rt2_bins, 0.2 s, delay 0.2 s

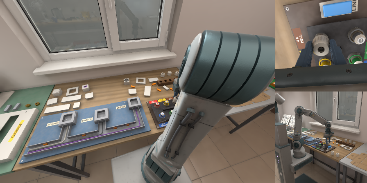R 325 -242 71, 0 0 -100, -99 14 0, 33. Base. Camera 1 125 550, 68 -22 -70, -31 -95 0

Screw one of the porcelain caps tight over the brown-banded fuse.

0 129 128 128 128 128 36 254 128 128 128
